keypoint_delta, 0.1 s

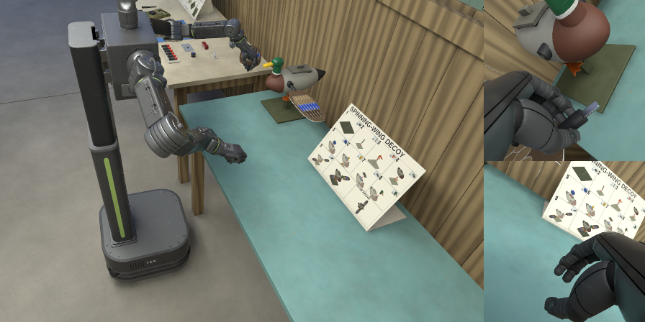R 52 986 1086, 23 96 17, 96 -25 12, 26, tips 13 20 105, 20 58 105, 6 58 106, -9 34 55, -18 33 49. L 102 899 1673, -4 100 0, -100 -4 7, 10, tips 12 -29 105, 21 -51 105, 5 -51 106, -9 -35 47, -18 -35 43. Base. Camera 1888, 5 67 74, 100 -8 0

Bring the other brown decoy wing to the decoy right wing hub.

R500500500495502499504499501t500500500i500500500m500500500r500500500l500500499 L540495516513500502493499508t503481492i498509497m499511495r500500500l500500500 B500500500
